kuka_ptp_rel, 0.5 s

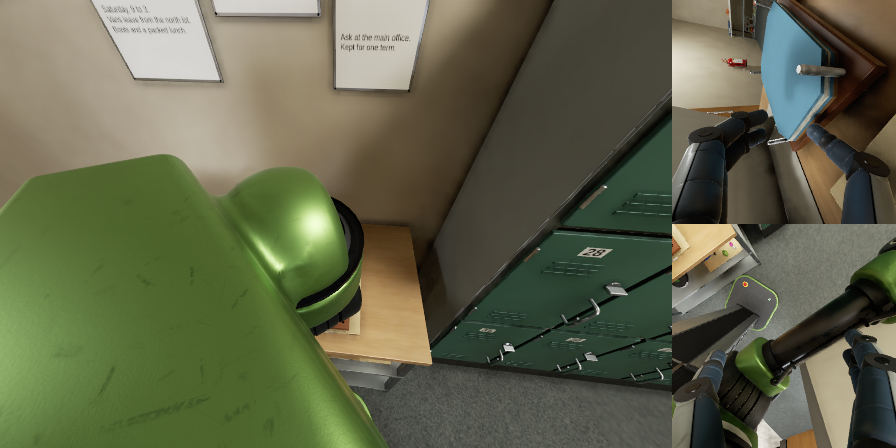R joints 23 82 133 -20 108 18, 236 -244 1355, 1 0 -100, 60 -80 1, 126, tips 0 -75 146, 12 74 147, -12 74 147. L joints 95 38 59 154 94 -100, -144 831 870, -91 3 -41, 41 -2 -91, 42, tips 0 34 144, 12 -26 146, -12 -26 146. Torso joints 548. Base. Head 66 46. Camera 65 75 1555, 28 64 -72, 91 -41 0

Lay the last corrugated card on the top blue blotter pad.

R: PTP_REL {A1 0.12, A2 -0.07, A3 -0.03, A4 0.05, A5 0.04, A6 -0.11}
L: PTP_REL {A1 -2.07, A2 -1.29, A3 16.72, A4 -2.06, A5 8.46, A6 0.74}
L: GRIP(37.2)
L: SET_thumb({thumb_x 0.0, thumb_y -8.5, thumb_z 1.1})
